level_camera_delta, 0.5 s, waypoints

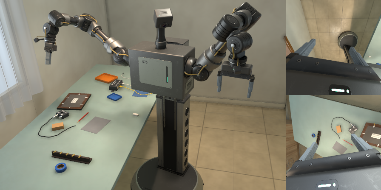R -629 621 1662, -15 91 -39, -25 35 90, 110. L 348 551 1032, 0 100 0, -87 0 50, 110. Base. Camera 1048, -2 47 88, 100 5 0

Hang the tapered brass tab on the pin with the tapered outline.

R439655601505531486500 L500500500500500500500 B500500500
